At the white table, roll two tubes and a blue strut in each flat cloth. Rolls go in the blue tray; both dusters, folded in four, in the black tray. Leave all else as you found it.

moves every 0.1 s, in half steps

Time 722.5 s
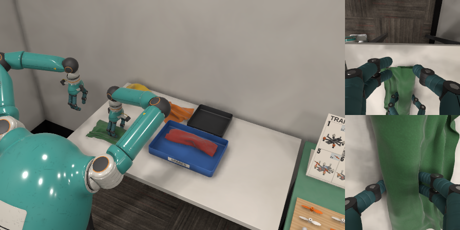C539 R447785561500600500448500414046t500468645i512531646m488532646e499708511 L402758576504600508547491588032t500525646i512476647m488476647e324695568

Rt500506499
Rt500506499i500495500m500495500
hold
hold
Rt500507499i500494499m500495499
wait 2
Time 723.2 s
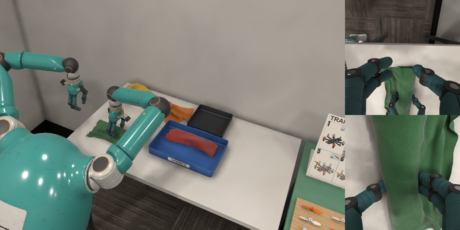C539 R447785561500600500448500414045t500469645i512531647m488531647e499708511 L402758576504600508547491588032t500525646i512476647m488476647e324695568

hold
hold
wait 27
R500498500
R500496500
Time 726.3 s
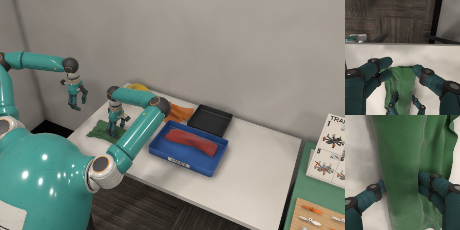C539 R447785561500600500449500414045t500469645i512531647m488531647e499707511 L402758576504600508547491588032t500525646i512476647m488476647e324695568

R500492500
R500488500t500505499i500495499
R502484501t500505499
R501480502t500505499i500495499m500496499
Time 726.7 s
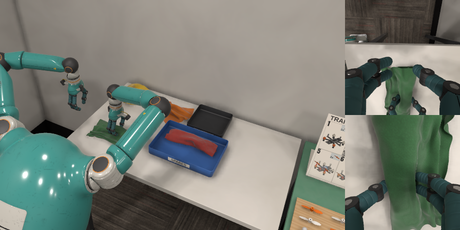C539 R448782561500600500449500414036t500473644i512527646m488527646e499707510 L402758576504600508547491588032t500525646i512476647m488476647e324695568

R499476502t500505500i500496500m500496500
R498474499t500504500i500496500m500496500e495482495
R500470500t500504500i500496500m500496500
R500468500t500504500i500496500m500496500
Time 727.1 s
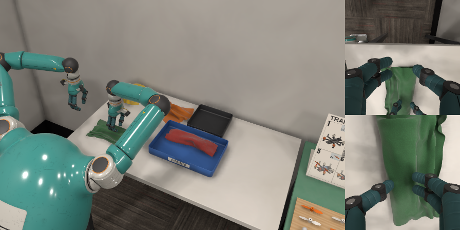C539 R448776561500600500449500414027t500478644i512522646m488523646e499703509 L402758576504600508547491588032t500525646i512476647m488476647e324696568

R500468500i500496500m500496500
R500472500t500502501i500497501m500497501
R500484500t500502501i500497501m500497501
Rt500503501i500497501m500497501
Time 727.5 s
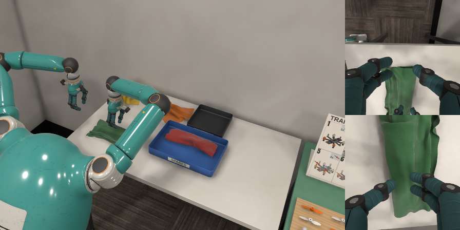C539 R447772561500600500449500414021t500481645i512519646m488519647e499701508 L402758576504600508547491588032t500525646i512476647m488476647e324695568

Rt500504500i500496500m500496500
Rt500504500i500495500m500495500
Rt500505500i500495500m500495500
Ri500495500m500495500
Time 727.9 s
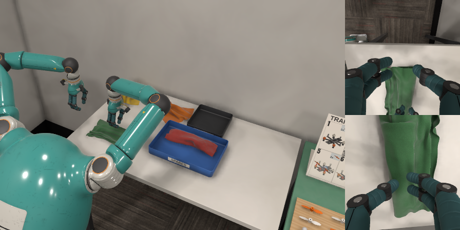C539 R447772561500600500449500414012t500486645i512514647m488515647e499701508 L402758576504600508547491588032t500525646i512476647m488476647e324696568

R500500500t500504500i500495500m500495500
Rt500505500i500495500m500495500
Ri500495500m500495500
Rt500502500i500498500m500498500
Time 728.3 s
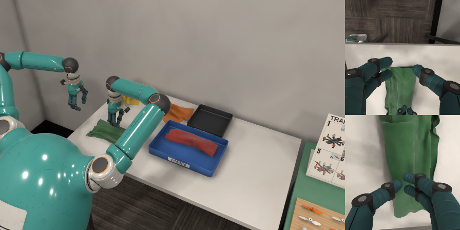C539 R447772561500600500449500414000t500491645i512508647m488509647e499701508 L402758576504600508547491588032t500525646i512476647m488476647e324696568

Rt500489500i500511500m500510500
Rt500480500i500520500m500519500
Rt500475500i500522500m500525500
Rt500476500i500525500m500525500
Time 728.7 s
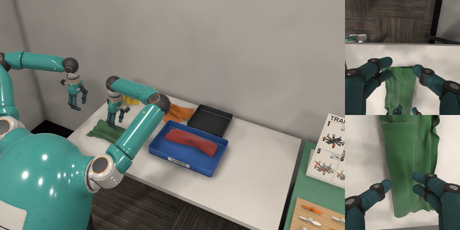C539 R447772561500600500449500414040t500470646i512527647m488528647e499701508 L402758576504600508547491588032t500525646i512476647m488476647e324696568

hold
Rt500491500
hold
hold
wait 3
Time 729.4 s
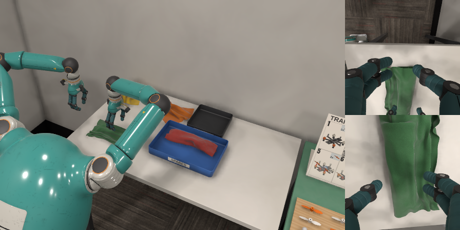C539 R447772561500600500449500414066t500458646i512541647m488541647e499701508 L402758576504600508547491588032t500525646i512476647m488476647e324696568

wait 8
R501506502
R501514502
R503520503
R503522505
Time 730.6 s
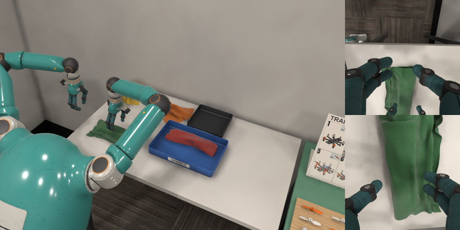C539 R448774561500600500449500414066t500458646i512541647m488541647e499703509 L402758576504600508547491588032t500525646i512476647m488476647e324696568

R503524505
R503524503
R502526501
R500526500
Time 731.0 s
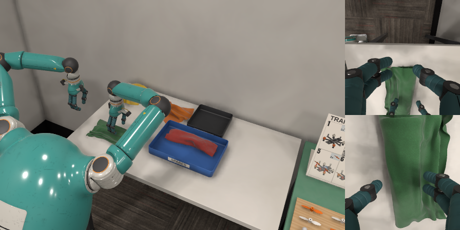C539 R448779562500600500449500414066t500458646i512541647m488541647e499706510 L402758576504600508547491588032t500525646i512476647m488476647e324696568

R499524502
R499522502
R502520501e497502503
R500516500
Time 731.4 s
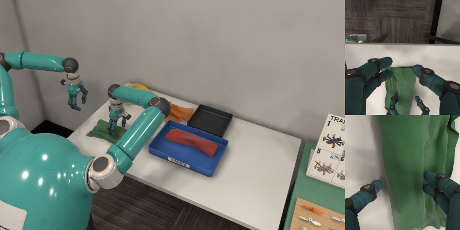C539 R449784562500600500448500414066t500458646i512541647m488541647e499708511 L402758576504600508547491588032t500525646i512476647m488476647e324695568

R498508499
hold
R502500501
hold
hold
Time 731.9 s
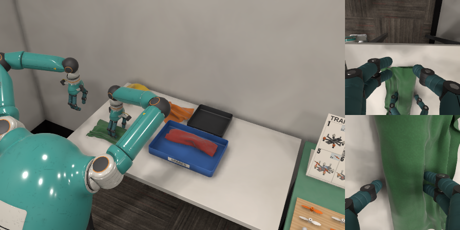C539 R448785562500600500449500414066t500458646i512541647m488541647e499708511 L402758576504600508547491588032t500525646i512476647m488476647e324695568

hold
R500502500
R500504500
R500506500
R500506500
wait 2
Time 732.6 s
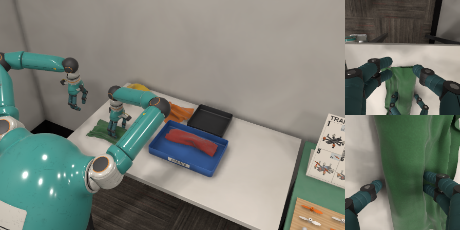C539 R448786562500600500449500414066t500458646i512541647m488541647e499708511 L402757576504600508547491588032t500525646i512476647m488476647e324695568

R500504500
hold
R500502500
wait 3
R499502498t500505500i500495500m500495500
hold
R499502498t500505500i500495500m500495500
